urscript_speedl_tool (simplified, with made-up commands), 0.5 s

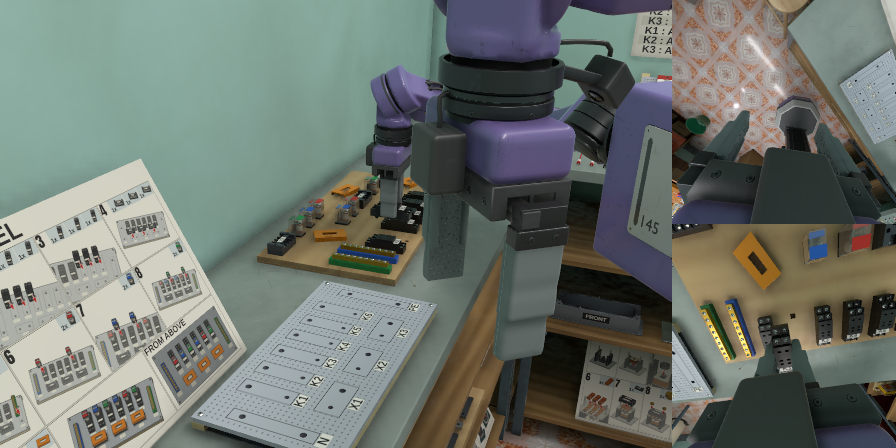R 102 464 1174, 0 100 1, 35 0 94, 22. L 93 218 398, 0 100 0, -28 0 96, 94. Camera 549, 0 39 92, 100 -1 0

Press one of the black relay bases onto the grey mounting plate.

right: speedl(in_tool([0.005, -0.242, -0.007, 0.00, 0.00, 0.03]), a=5)
right: rq_move(255)
left: speedl(in_tool([0.000, 0.000, 0.000, 0.00, 0.00, 0.00]), a=5)
left: rq_move(0)
